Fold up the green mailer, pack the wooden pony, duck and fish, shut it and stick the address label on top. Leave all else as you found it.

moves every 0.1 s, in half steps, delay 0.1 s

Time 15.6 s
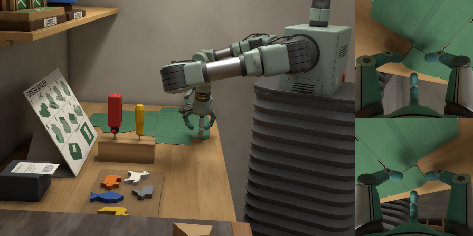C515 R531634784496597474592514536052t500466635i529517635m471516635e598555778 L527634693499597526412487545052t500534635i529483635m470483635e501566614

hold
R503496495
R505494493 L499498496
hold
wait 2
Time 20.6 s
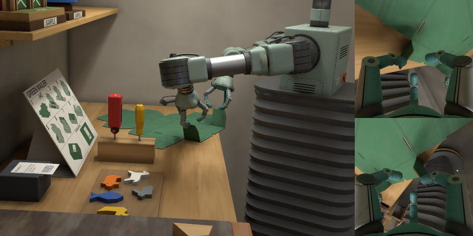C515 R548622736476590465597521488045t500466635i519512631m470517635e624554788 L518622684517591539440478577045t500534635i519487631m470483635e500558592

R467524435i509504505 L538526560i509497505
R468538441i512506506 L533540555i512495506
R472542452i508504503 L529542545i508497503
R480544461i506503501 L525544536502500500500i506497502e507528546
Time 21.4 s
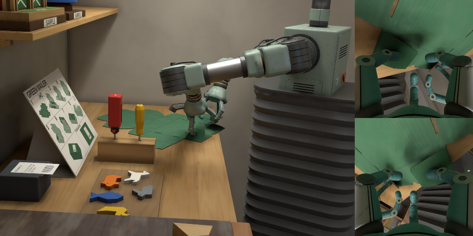C515 R539632721474589463597523487054t500466635i532518636m470517635e611563782 L527632700519589541440477577054t500534635i532483636m470483635e501567608

R514438522 L489438476i499499499
R520424529i498499499 L485424466
R520422531 L483422465i498500499
R517428535i498499499 L477428466500502502500i498501499
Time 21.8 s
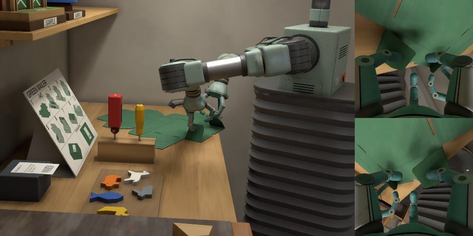C515 R541625724474589463596523487054t500466635i532518636m470517635e614559784 L525625697519589541440477577054t500534635i532482636m470483635e500563605

R499448555509498504500e518454511 L450448473498502511500
R475470580520498508500e505460505 L417470480498504521500
R450500597525496512500 L391500493497504527500
R435524604525496512500 L376524500497504527500
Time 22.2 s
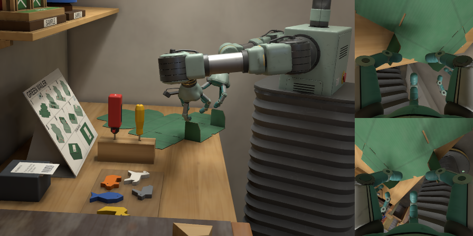C515 R541616733472590467596526489053t500466635i530517635m470517635e618551787 L517616693515590541442474577053t500534635i530482635m470483635e499555599

R426542604522496510500 L371542507497502525500
R424550602522498510500 L372550511498502523500
R424552602520498508500 L374554512498502523500
R424552600520498508500 L376552514498502523500
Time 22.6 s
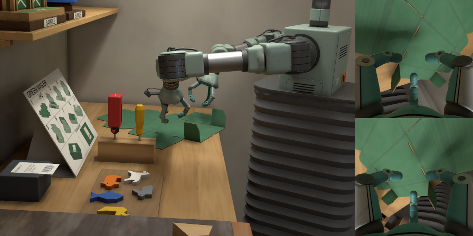C515 R529622751467592478594532495053t500466635i530517635m470517635e614552785 L495622694502592539448468579053t500534635i530483635m470483635e499555601

R429550595520498508500 L380548511498502521500
R435544586518498509500 L392544511498502519500
R448532569516498507500 L414534507497502517500
R463522550511498506500 L438522504498502513500
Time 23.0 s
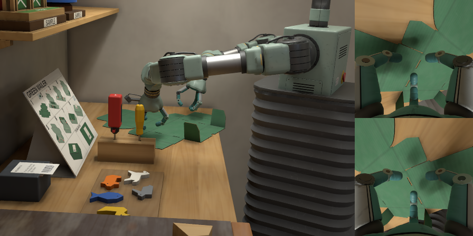C515 R516631768464592488593537500053t500466635i530517635m470517635e606557781 L474631696492592538453463580053t500534635i530483635m470483635e499559608

R481510528 L465510501
R494502511505500503500 L485502499501500506500
hold
hold
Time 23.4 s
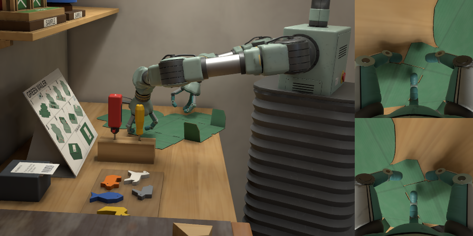C515 R511634775461592492592539503053t500466635i530517635m470517635e602559779 L465634697488592537456461581053t500534635i530483635m470483635e500561612

L502496498500500500500
hold
hold
hold
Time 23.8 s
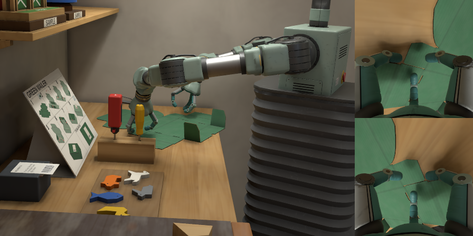C515 R511634775461592492592539503053t500466635i530517635m470517635e602559779 L465634697487592537456461581053t500534635i530483635m470483635e500561612

R501512496 L504512501
R503526493500502500500 L507526503
R500530490 L509530506
R497520486 L510522508
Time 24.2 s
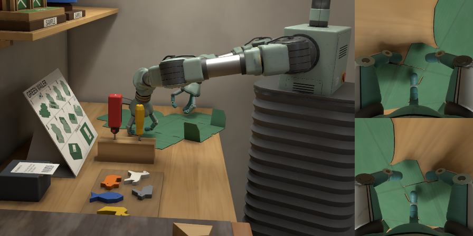C515 R511636775461592492592539503053t500466635i530517635m470517635e602560779 L466636697487592537456461581053t500534635i530483635m470483635e500562612

R495510485 L511510512
R495504483 L511504512
R495500483 L513502514
R495500485 L511500512
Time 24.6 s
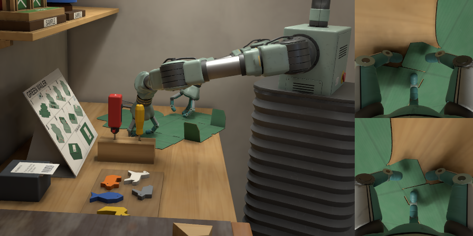C515 R510639773461592492592539502052t500466635i530517635m471517635e601562778 L467639699487592537456461581052t500534635i530483635m471483635e501564614

R496494489 L508494509
R498486492 L505486503i499500501m499499501
R498480492498498500500 L504480501502502500500
R499474494496498503500i498499500 L504474501504502497500
